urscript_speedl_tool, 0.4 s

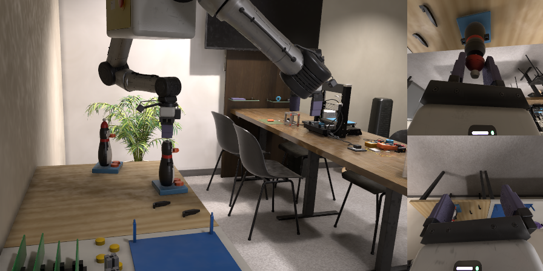R 358 187 1311, 0 100 0, 45 0 -89, 94. L -124 303 1381, 0 100 0, -2 0 100, 36. Base. Camera 1323, 1 22 98, 100 -4 0

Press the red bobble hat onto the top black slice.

speedl(in_tool([0.000, 0.000, 0.000, 0.00, 0.00, 0.00]), a=5) # right
rq_move(0) # right
speedl(in_tool([0.000, 0.000, -0.003, 0.00, 0.00, 1.56]), a=5) # left
rq_move(255) # left
set_base([0.000, 0.000, 0.000])
